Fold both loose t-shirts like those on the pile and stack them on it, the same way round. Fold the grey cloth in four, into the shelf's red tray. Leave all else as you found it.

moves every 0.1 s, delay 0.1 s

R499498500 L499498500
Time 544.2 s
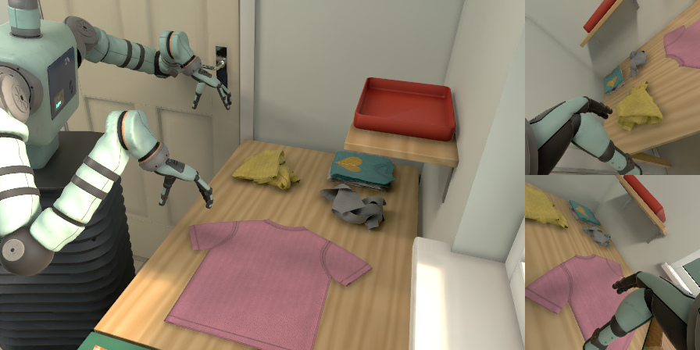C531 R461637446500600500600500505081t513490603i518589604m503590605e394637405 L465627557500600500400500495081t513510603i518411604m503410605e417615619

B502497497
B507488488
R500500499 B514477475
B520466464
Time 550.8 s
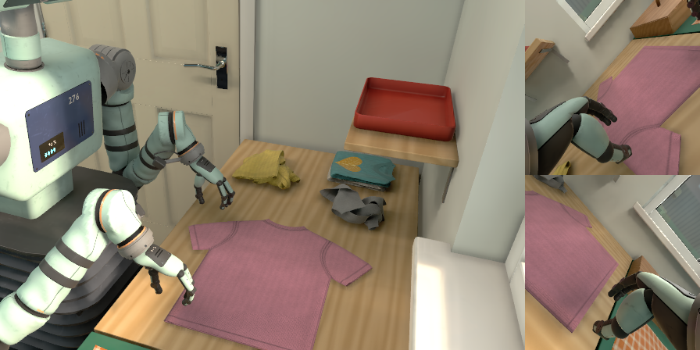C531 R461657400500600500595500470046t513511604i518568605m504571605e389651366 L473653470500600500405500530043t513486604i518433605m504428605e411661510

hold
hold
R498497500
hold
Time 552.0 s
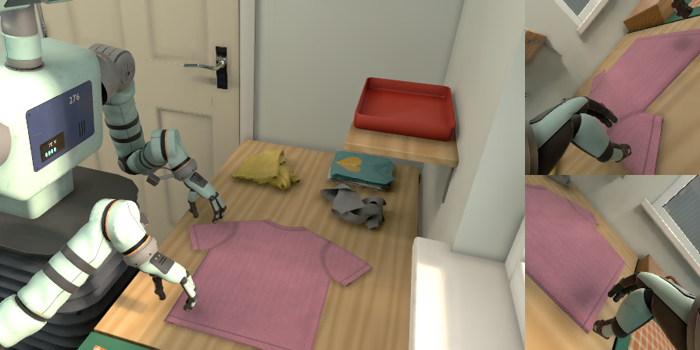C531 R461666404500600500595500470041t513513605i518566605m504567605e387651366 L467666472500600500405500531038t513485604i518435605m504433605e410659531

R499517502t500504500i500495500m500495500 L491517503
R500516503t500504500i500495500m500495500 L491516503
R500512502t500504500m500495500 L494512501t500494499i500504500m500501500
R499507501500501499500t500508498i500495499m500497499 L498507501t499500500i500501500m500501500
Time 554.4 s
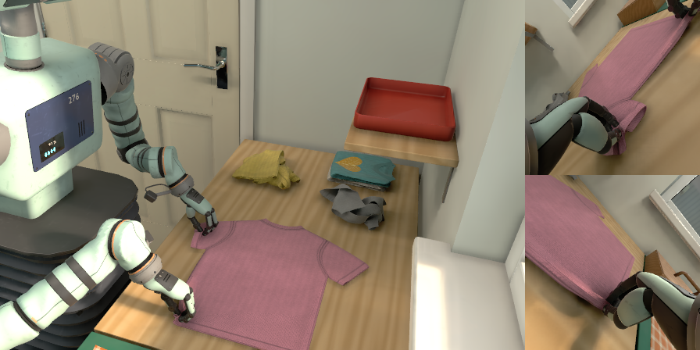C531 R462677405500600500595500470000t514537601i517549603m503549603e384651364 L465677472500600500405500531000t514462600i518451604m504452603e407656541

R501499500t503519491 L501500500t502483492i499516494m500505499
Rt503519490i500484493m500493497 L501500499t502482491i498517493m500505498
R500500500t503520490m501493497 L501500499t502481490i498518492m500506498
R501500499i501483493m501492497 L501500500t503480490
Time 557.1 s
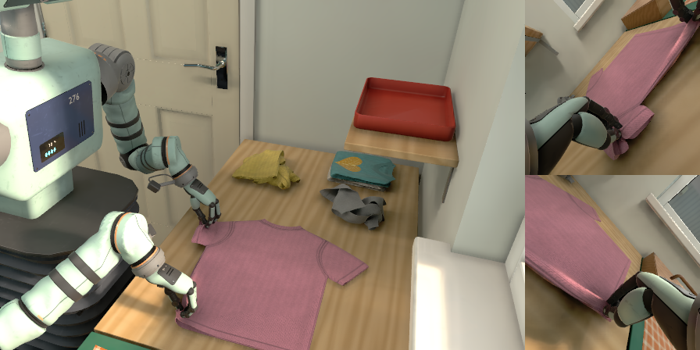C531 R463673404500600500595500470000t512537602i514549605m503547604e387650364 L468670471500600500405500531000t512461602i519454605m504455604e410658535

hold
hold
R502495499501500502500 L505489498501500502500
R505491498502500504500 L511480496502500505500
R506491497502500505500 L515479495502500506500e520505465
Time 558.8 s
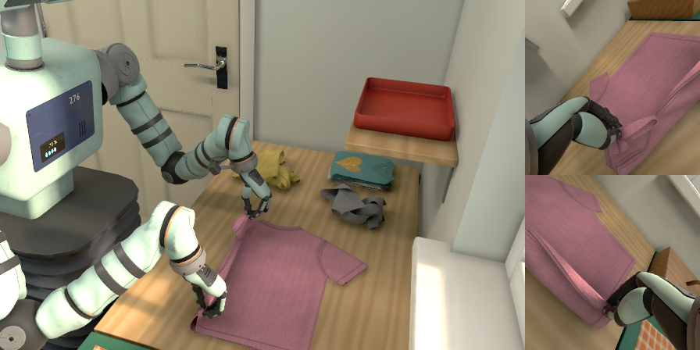C531 R476667400474596509592528471000t512537602i514549605m503547604e406647370 L498655462474596509409472530000t512461602i519454605m504455604e447650508

R509502497502500504500 L520507494502499504500
R507503497502500505500 L518509494502500504500
R506503498502500505500 L516511494501500505500
R506504498502500505500m501492496 L515513495501500505500
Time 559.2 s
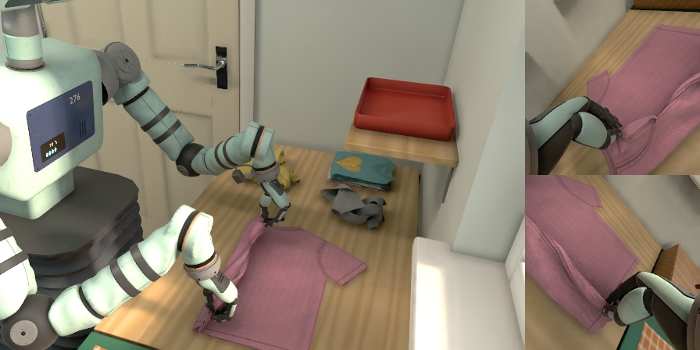C531 R480668399466593511589535472000t513537602i516549605m503547604e411644371 L507659459466593512411464528000t512461602i519454605m504455604e456644508

R506505498501500505500 L513515496501500504500
R504505499501501505500 L510516497501500504500
R503505499502501505500 L507516498501500505500
R502506499502500505500 L504517498502500505500
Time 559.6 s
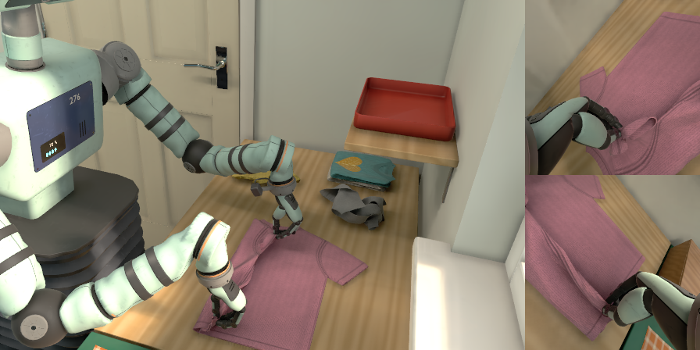C531 R483671398458590513586544472000t513537602i516549605m502546604e414643372 L513666457458590514414456527000t512461602i519454605m504455604e461641506

R501506500502499504500 L503516499502500504500
R500503500501500502500 L501509500
hold
hold
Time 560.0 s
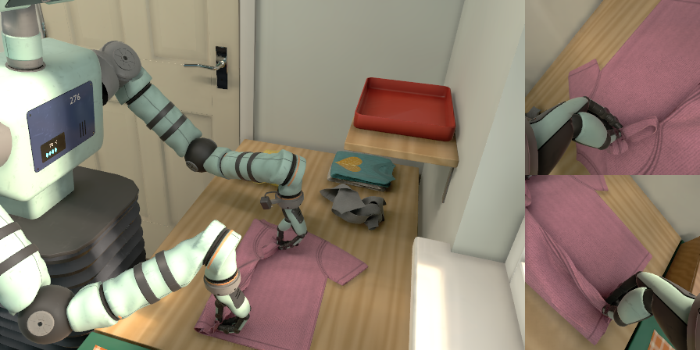C531 R484674398453587516583550474000t513537603i516549605m502546604e416642373 L515673456452587516417450526000t512461602i519454605m504455604e463639504

hold
Li497520490
L499499500
Rt503521489i501482492m501493497 L500499500t504480489i497518491m500508496
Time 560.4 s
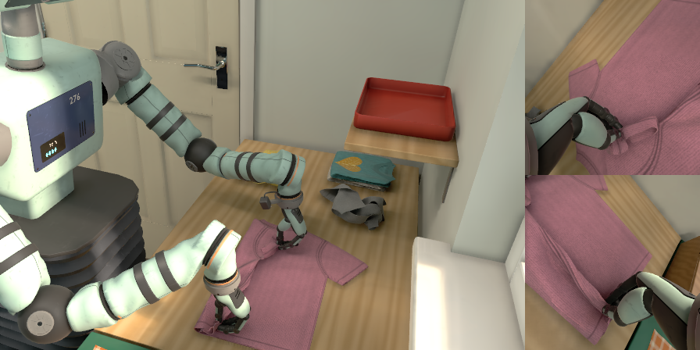C531 R484674398453587515583549474000t513537603i516549605m502546604e416642373 L515673456453587516417450526000t512461602i519454605m504455604e462639504

R500498500t501511495i501489496m501496499 L501498500t502491496i498510496m500503498
R501498500499500499500t500496501i502499500m501503501 L501497500499500499500t501506501i499500499m500497500
R501498500t501491502i504502501m501505501 L501498499499500498500t501511502i499496500m500495501
R501497500500500498500t499487502i502505501m501508501 L501498499t502513503i500495500m500494501
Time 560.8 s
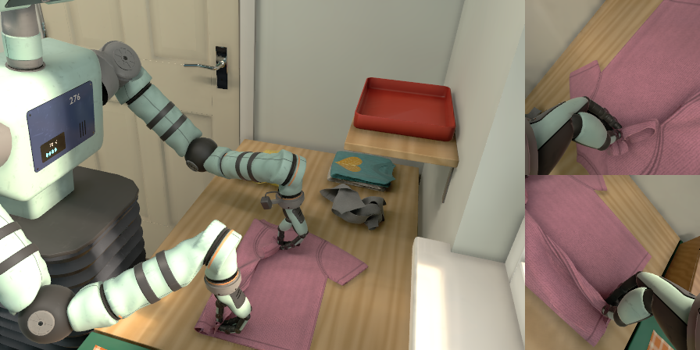C531 R484674398454587515583549473000t513535603i516548605m503548605e417641373 L516673456454587515417451526000t511463602i518453605m503453605e463639505

R501497499500500498500 L502498499499500499500t501512502i500494500m500494500
R502498499499500498500i501505500m500504500 L503498499499500498500i500495500m500495500
R504498499498500497500i500503500 L504497499499500496500t500503500
R505497498499500496500t500498500i500503500m500502500 L506497498499500495500t500502499i500497500m500497500
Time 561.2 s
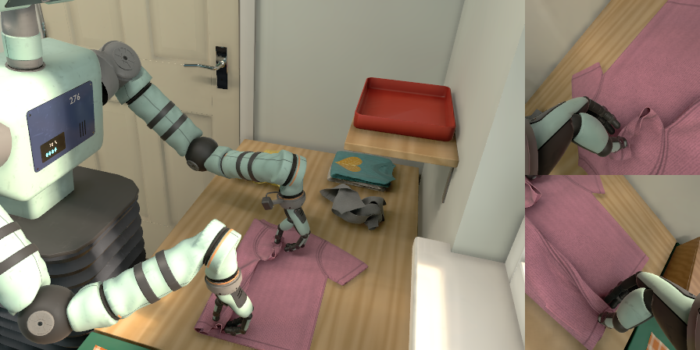C531 R486674397456589514585546473018t512524605i518554606m504554605e417641373 L517673456456589514415454527016t513476605i518447605m503447605e463639505

R505497498499500495500m500502500 L506497498499500496500t500501500
R505497498499500495500t500498500i500503500m500503500 L506497498498500496500t500503500i500497500m500497500
R505497498498500496500i500502500 L506497498498500495500
R507495498498500495500t500498500 L508496498498500494500t500503500i500496500m500497500
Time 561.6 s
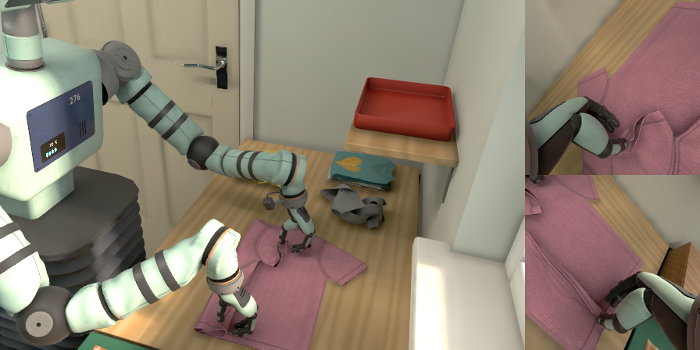C531 R489673396463592512588539472022t512522605i518557606m504557605e416641372 L521672454462592512412460528021t513478604i518444605m503444605e464638505

R509493498498500493500 L512494496498500493500
R511492497497500492500t500498500i500501500m500501500 L515493495497500492500t500503500i500497500m500497500
R512492496497500491500 L515492495497500491500
R514489495497500490500 L515489495497500491500t500502500m500498500
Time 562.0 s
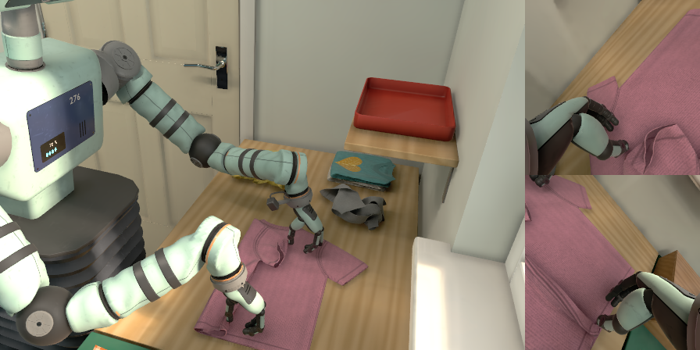C531 R494671395472596509591529471025t512521605i518558606m504558605e417640371 L527671453473596509409471529027t513480604i518440605m503441605e465637506

R517483494497500490500 L516483494497500490500i500499500
R520480493497500490500 L517480494497500490500t500502500m500499500
R520480493497500490500 L517480495496500490500
R520480493497500490500 L516480495496500490500i500499500m500499500
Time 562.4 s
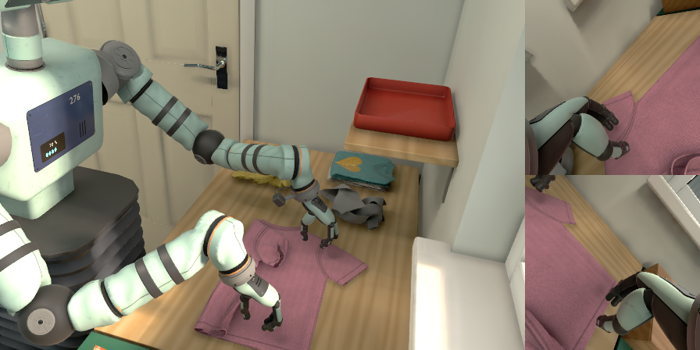C531 R503664392487599504594513470026t512520605i518559606m504559605e419637369 L536664450487599505406486530030t513482604i518439605m503439605e468634506

R520480493496500490500 L516480494497500490500
R515484495497500492500 L513484496498500492500
R506492498
L500497500499500499500
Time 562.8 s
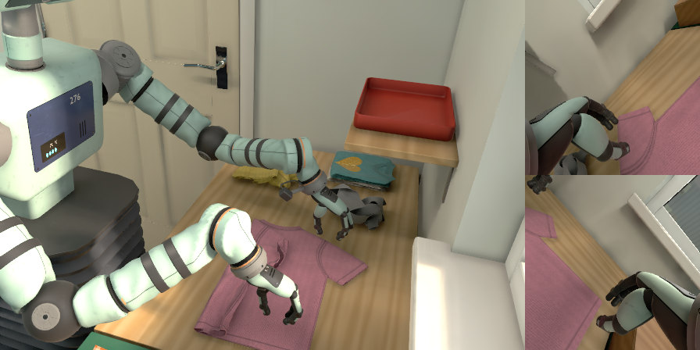C531 R511657389500600500595500470026t512520605i518559606m504559605e422634368 L543657448499600501405499530032t512483604i518438605m503438605e470631506

hold
hold
hold
R504504499 L506504497t500499500i500499500
R510510497 L514510495i500501500m500501500
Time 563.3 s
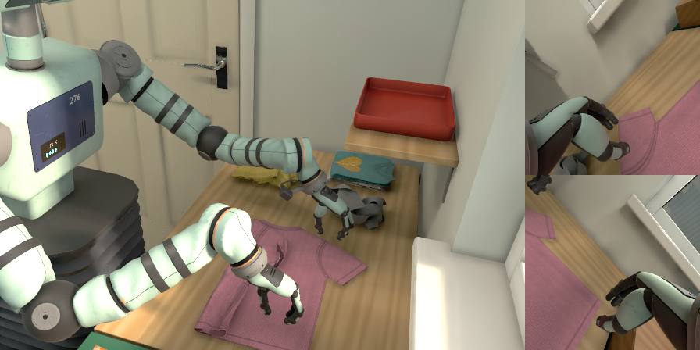C531 R511657389500600500595500470026t512520605i518559606m504559605e422634368 L543657448500600500405500530032t512483604i518438605m503438605e470631507

R512512496 L516512494t500496500i500502500
R511511496 L516511494t500499500i500501500m500502500
R511510496 L516510493t500497500i500501500m500501500
R510511496 L515511494t501493498i500504499m500503499
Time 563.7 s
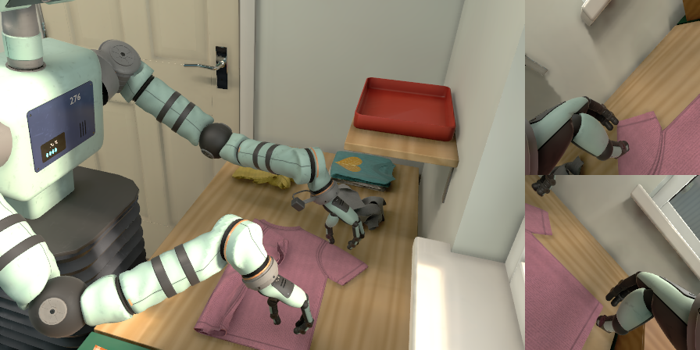C531 R516663387499600500595501470026t512520605i518559606m504559605e425632369 L550663445499600500405499530028t513480604i518440605m503439605e473627502

R507514497 L511513496t500499500i500500501m501500500
R504515499 L508514498t500496499i500502500m500502500
R502515500 L506515498t500503501i500499501m500499501
R501515500 L505515498t500503501i500501500m500501501
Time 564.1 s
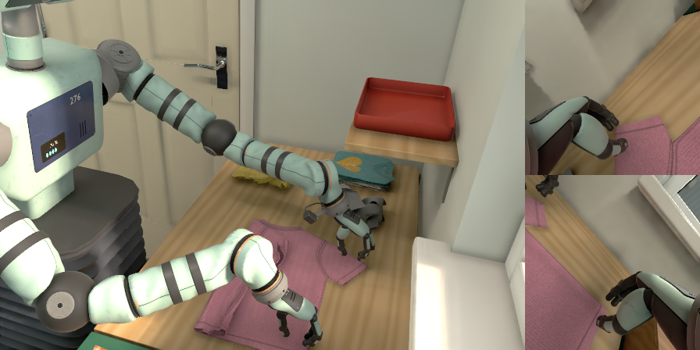C531 R520670386500600500595500470026t512520605i518559606m504559605e427631371 L556669443499600500405499530024t513477604i518441605m504441605e475621496

R500512499 L502512500
R499507499 L499507500m500501500
R499505500 L498505501
R499505501 L498504501
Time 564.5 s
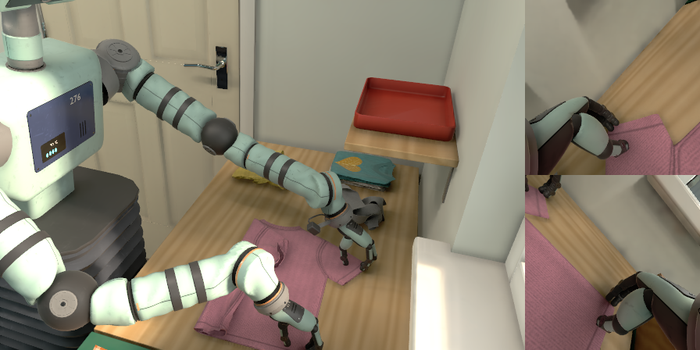C531 R521676386500600500595500470026t512520605i518559606m504559605e427632372 L558676442500600500405500530026t513480605i518441605m504441606e476618491

R499503501
L497500501m500499500
Rt501500500
hold
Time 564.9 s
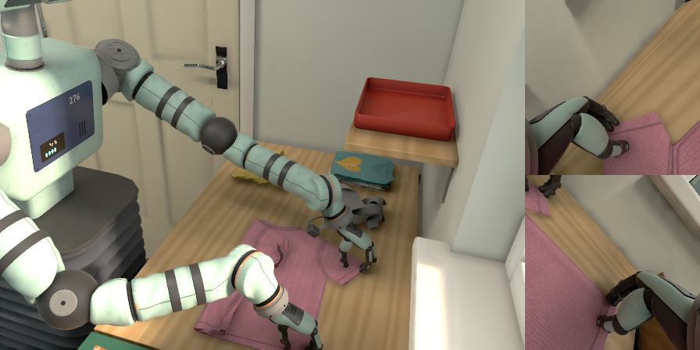C531 R521677386500600500595500470026t512520604i518559606m504559605e427632372 L558677442500600500405500530026t513480605i518442605m504442605e476618490

Rt501502500i500498500m500498500 Lt500498500i500502500m500502500
R498500501t501506499i500495499 L497500501t500494499i500504499m500501500
Rt502513497i500491498m500496499 L496500501t501487497i500508498m500504499
R498500501t502522493i499485495m500493497 L496500502t502478493i499513496m500507498
R497500501t503526489i499483493m500491496 L496500502t503474489i499516494m500509497
Rt502521490i499486494m500492497 L496499502t502479490i499514495m500508498
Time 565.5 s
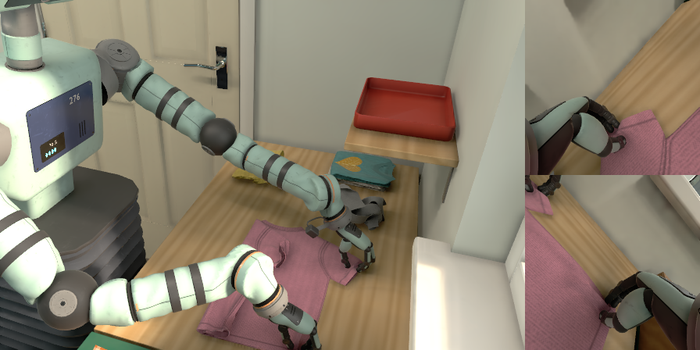C531 R521677386500600500595500470009t514531602i518550604m504554604e426632372 L557677442500600500405500530009t513469602i517449604m504446604e475619491

R497498500t502517492m500494499 L496498502t502483492i500512495m500506498
R497498501t502517492i500487495 L496498502i500513495
R497498501t502518492i500486495m500495499 L496498502t502482492i500514495m500504499
Rt502519491i500484494m500494498 L496498501t502482491i499516494m500505499
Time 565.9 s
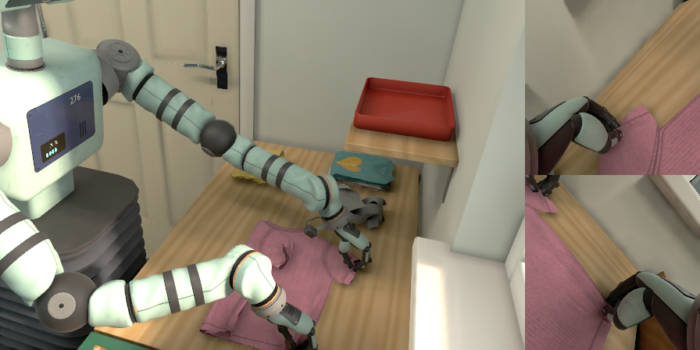C531 R520677386500600500595500470000t514536601i517548603m504549603e426633372 L557677443500600500405500530000t514463601i517451603m503452602e475621492

R498499501t502519490m500494498 L496498501t502481490
R498499501t502520490i497483493m500493498 L496499502t503480490i500518493m501505499
R498498501i494486494
R498498500t503519490m501493497 L497498501t503479489m501506498
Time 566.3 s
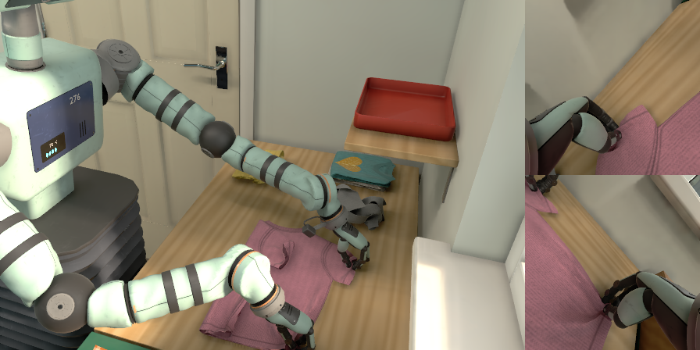C531 R519677386500600500595500469000t513538601i523544603m503547603e425633372 L556677443500600500405500530000t513463601i515451604m503454603e474622494

Rt504520490i495486494m501492497 Lt502479489i496517492m500507497
R499499500i495485493
Rt505521489
R497497501499500498500i499483491m501491496 L497495501500500498500i500518491
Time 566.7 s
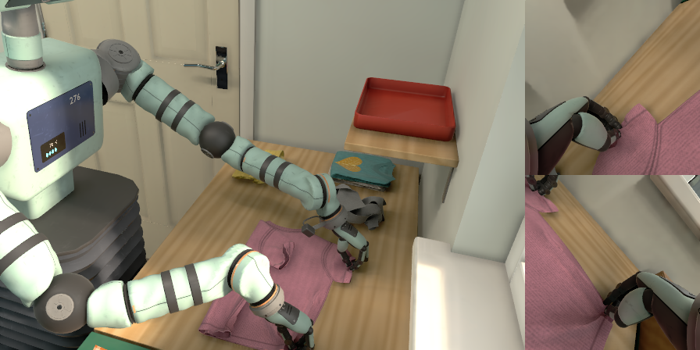C531 R519677387500600500595500470000t510538601i517545604m503547604e425634372 L555677443500600500405500530000t511461601i516453604m503454603e474622494

R496494501499500497500 L495492502499500497500t505480489
R496493501499500497500t506522488 L494490503499500497500
R496492501499500497500 L494489502499500497500t504480489
R496492501499500497500 L493490502499500497500
